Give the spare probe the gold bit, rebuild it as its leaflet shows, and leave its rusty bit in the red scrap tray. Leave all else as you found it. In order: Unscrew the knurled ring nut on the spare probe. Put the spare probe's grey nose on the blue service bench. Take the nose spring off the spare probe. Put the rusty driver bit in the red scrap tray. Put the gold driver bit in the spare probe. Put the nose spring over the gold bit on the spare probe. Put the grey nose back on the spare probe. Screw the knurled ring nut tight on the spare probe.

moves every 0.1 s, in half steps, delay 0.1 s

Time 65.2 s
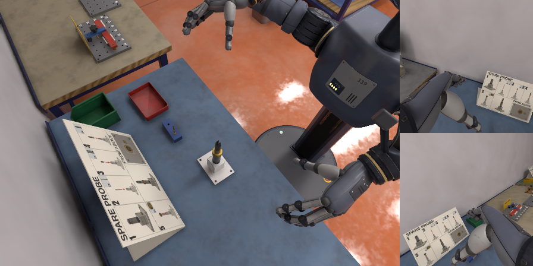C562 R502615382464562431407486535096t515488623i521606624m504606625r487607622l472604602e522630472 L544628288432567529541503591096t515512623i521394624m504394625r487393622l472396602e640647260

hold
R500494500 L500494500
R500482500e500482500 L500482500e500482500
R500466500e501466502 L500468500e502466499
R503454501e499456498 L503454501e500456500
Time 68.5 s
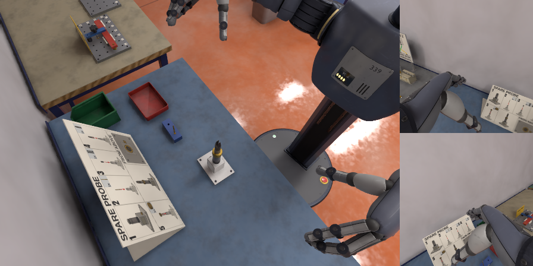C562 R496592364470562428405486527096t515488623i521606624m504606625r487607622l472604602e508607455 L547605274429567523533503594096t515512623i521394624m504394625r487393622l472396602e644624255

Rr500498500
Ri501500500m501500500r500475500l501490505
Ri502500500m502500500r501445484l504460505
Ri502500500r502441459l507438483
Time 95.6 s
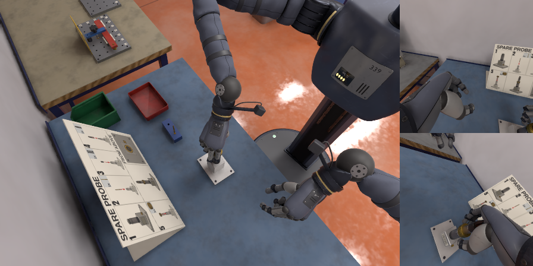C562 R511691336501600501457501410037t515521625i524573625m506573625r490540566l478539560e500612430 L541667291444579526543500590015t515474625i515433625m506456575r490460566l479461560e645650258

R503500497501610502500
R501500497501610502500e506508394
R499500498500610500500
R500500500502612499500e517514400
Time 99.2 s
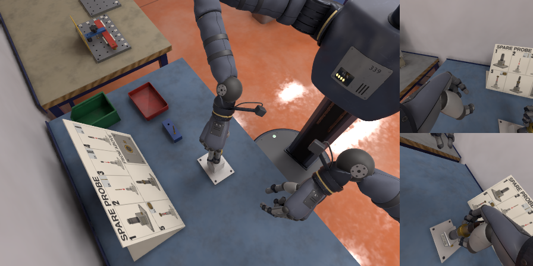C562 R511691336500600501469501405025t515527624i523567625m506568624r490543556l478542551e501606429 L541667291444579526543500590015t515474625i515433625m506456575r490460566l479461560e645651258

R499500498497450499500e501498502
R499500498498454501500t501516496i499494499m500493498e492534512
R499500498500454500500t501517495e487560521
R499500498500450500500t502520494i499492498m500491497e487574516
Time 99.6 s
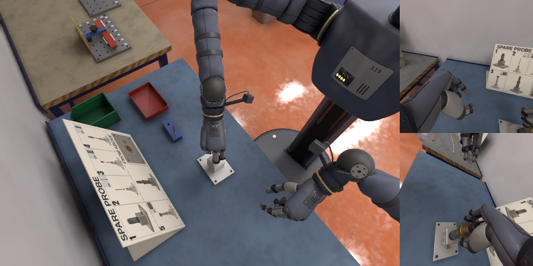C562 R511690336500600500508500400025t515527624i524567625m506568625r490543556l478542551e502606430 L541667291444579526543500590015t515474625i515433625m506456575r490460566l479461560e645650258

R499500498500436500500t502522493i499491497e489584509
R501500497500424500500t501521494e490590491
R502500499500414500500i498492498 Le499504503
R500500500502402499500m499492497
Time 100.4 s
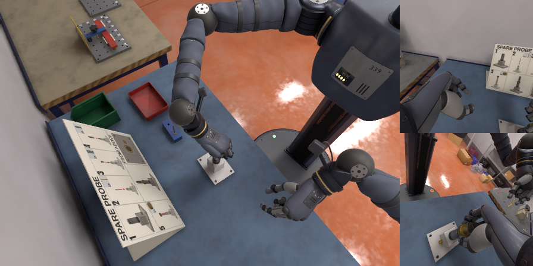C562 R511690335500600500593500463025t515527624i523567625m506568625r490543556l478542551e499629414 L541667291444579526543500590015t515474625i515433625m506456575r490460566l479461560e645651259

R502500499502386499500
R503500501501388502500e525486414
R503500501501388502500
R503500501503388503500t499520493e525480440
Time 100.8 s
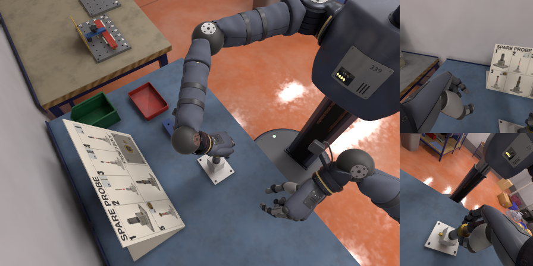C562 R511690335501600499590500544025t516527624i523568625m506568625r490543556l478542551e503628394 L541667291444579526543500590015t515474625i515433625m506456575r490460566l479461560e645651259

R503500501503408503500t499511497i500495499m500495499e521464457
R501500502503450501500t500501500i500499500m500499500
Rt500499500i500501500m500501500
R501500502t500498500i499503500m500503500
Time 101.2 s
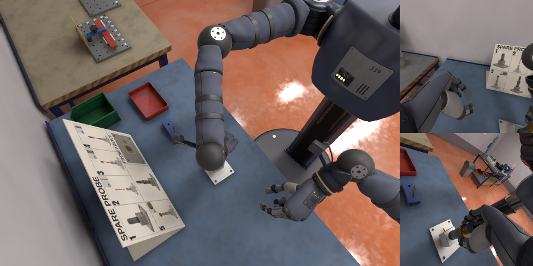C562 R511690335501600499538500592026t516526624i524568625m506568625r490543556l478542551e507623385 L542668291444579526543500590015t515474625i515433625m506456575r490460566l479461560e645651259

Rt500497500i500504500m500504500
Ri500503500
Ri500501500m500501500
Rt499498500r500498502l500499501
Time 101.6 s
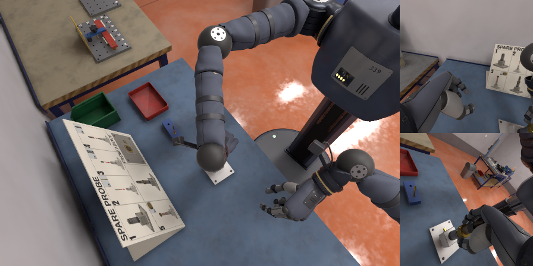C562 R511690335501600500538500593033t517523624i523572625m506572625r490543556l478542551e507623385 L541667291444579526543500590015t515474625i515433625m506456575r490460566l479461560e645651259

R498500501501520502500i500501500m500501500r500498506l501498505
R498500501500564500500r500500505l500499504e489510522
R499500503500598500500t499499500r500499503l500499503
R499500503500610500500r500500502l500500502e476510562
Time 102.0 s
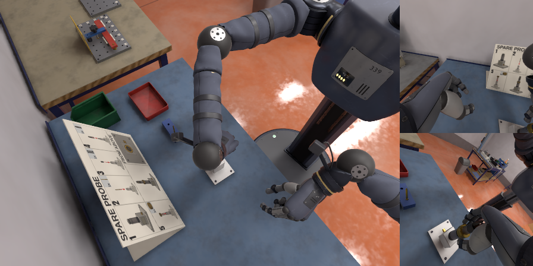C562 R511690335500600500548500588036t516522624i523572625m506572625r490541560l478540554e506624387 L541667291444579526543500590015t515474625i515433625m506456575r490460566l479461560e645651259

R499500503500612500500
R500498500500612500500m501500500r500500502e474500589 Le500500500
R500498500498612501500r500500502l500500502
R500498500498612501500e483490606
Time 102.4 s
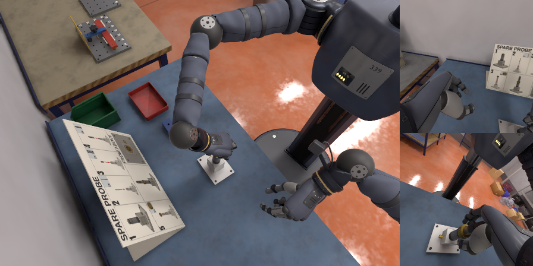C562 R511691335500600501599500516037t515521624i523573625m506573625r490541563l478540556e501626402 L541668291444579526543500590015t515474625i515433625m506456575r490460566l479461560e645651259

R501498502497612499500r500500502
R501498502497612499500l501500501e497476598
R500498500497606499500r500500502
R500498500498594501500e506462558
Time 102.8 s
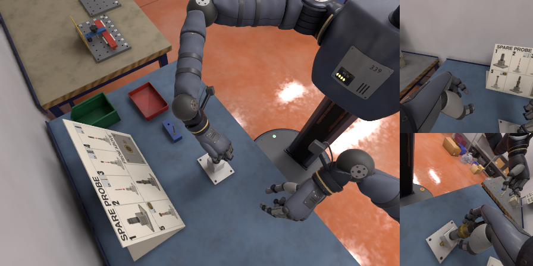C562 R511691335500600501578501438037t515521624i523573625m507573625r490541565l478540558e499623423 L541668291444579526543500590015t515474625i515433625m506456575r490460566l479461560e645651259

R502498499498584501500l500499501e510442535
R502498499498570501500e512430508
R500498500498558501500
R501498502500550500500e510456492
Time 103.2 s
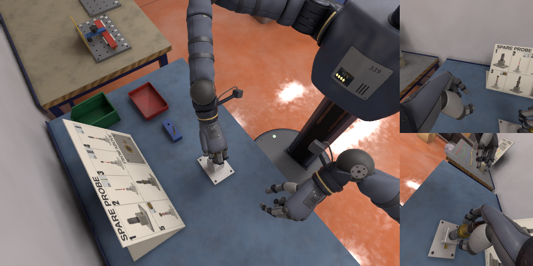C562 R511690335500600501526501404037t515521624i523573625m507573625r490541566l479539559e500611431 L541667291444579526543500590015t515474625i515433625m506456575r490460566l479461560e645651259

R503500501499548498500e503486503
R503502501499550498500e497518508
R500500500500560500500e491546515
R497500499501572502500e488562503
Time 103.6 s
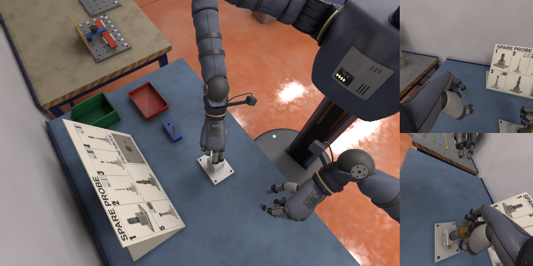C562 R511690336501600500490500400037t515521624i523573625m507573625r490541566l479539560e501607431 L541667291444579526543500590015t515474625i515433625m506456575r490460566l479461560e645651259

R497498499501580502500
R499498498500594500500
R501498497500606500500
R501500497501610502500e501508398
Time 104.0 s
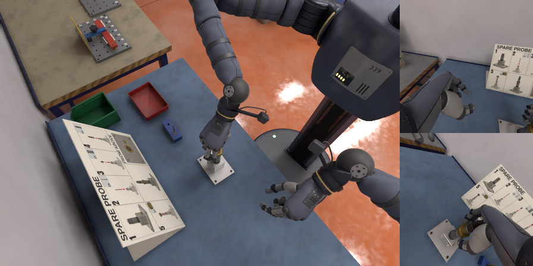C562 R511690336501600501444501417037t515521624i523573625m507573625r490541566l479539560e499617427 L541667291444579526543500590015t515474625i515433625m506456575r490460566l479461560e645651259

R499500498501612502500
R499500498503612501500e515512390
R500502500504612500500
R503502501504610498500e525494408
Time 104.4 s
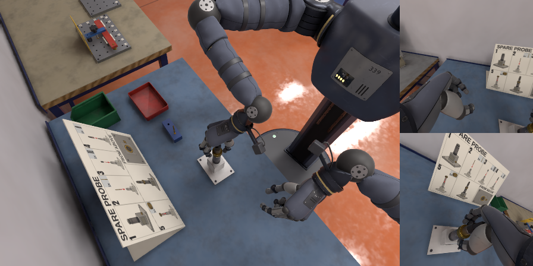C562 R511690335501600499400500495037t515521624i523573625m507573625r490541566l479539560e500619406 L541667291444579526543500590015t515474625i515433625m506456575r490460566l479461560e644652259

R503502503502610499500e533458413
R503498501503612501500e538448419
R502498499502602499500e536458435
R501496497502562499500
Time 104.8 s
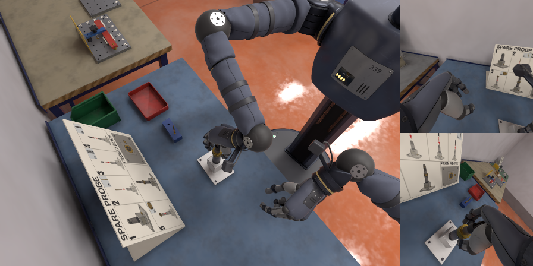C562 R511691336500600499422500562037t515521624i523573625m507573625r490541566l479539560e507614388 L541667291444579526543500590015t515474625i515433625m506456575r490460566l479461560e645651259

Re509492485
hold
hold
R500500500t500504500i500496500m500496500
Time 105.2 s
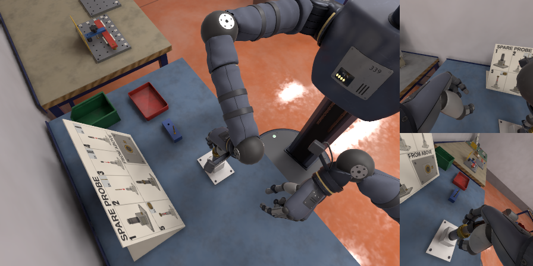C562 R511690335500600500450500587037t515521624i523573625m507573625r490541566l479539560e510611384 L541667291444579526543500590015t515474625i515433625m506456575r490460566l479461560e645651259

Rt500508499r500500499l500500499
Rt500503500i500498500m500498500r500499500l501500500
Rt500504500i500495500m500496500
Rt501513497i500493499m499493498r500500499l500500499
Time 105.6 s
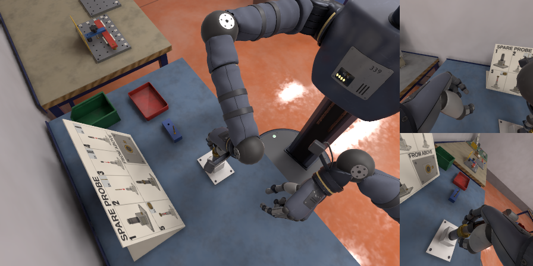C562 R511690335500600500450500587029t515525624i523569625m507570625r490540566l479539559e510611384 L541667291444579526543500590015t515474625i515433625m506456575r490460566l479461560e645651259

Rt503529490i499486496m499486495r500500497l500500498
Rt504537484i498483494m499483493l500500497
R501500502500494500500t503532487i498486495m500486494r500500497
R499500503498456501500t503530489i498485496r500500497l501501497
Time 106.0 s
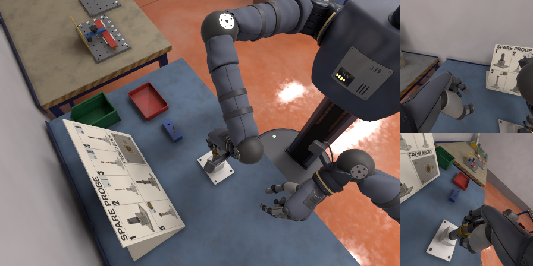C562 R511690335500600500450500587024t515527624i524566625m506567625r491540564l479539557e510611384 L541667291444579526543500590015t515474625i515433625m506456575r490460566l479461560e645651259

R499500503498412501500t502526491i498486496m500487495e491470532
R499500503500392500500t502523492i498489497m499489496r500500497l501501498
R498500501500390500500t501519494i498491497m499492497l500500498e486468555
R498500501500390500500t500515496i499493498m500493498r499500497l500500498
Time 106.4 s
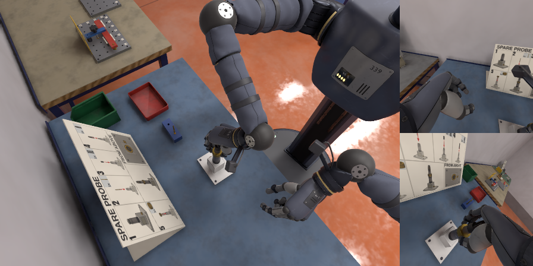C562 R511690335500600500413500549024t516527624i524566625m506567625r491540561l479540554e508606389 L542667291444579526543500590015t515474625i515433625m506456575r490460566l479461560e645651259

R498500501500390500500t500513497i499494499m501495499l500500498e478480584
R498500501499390498500t500513497r500501498l500501498e473508602
R500500500499388498500e471530620
R500502500498388501500i499494498l500501499e479536619
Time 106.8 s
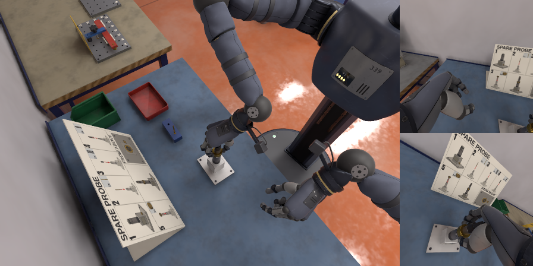C562 R511690335501600501405501469025t515526624i524567625m506567625r490540558l479540552e503603407 L542667291444579526543500590015t515474625i515433625m506456575r490460566l479461560e645651259

R500502500498392501500r499501499
R500502500499408498500
R500502500499422498500t500514496i499493498m500493498r499501499l500501500e507482538
R500502500499430498500t501516495i499492498m500492497r500502499
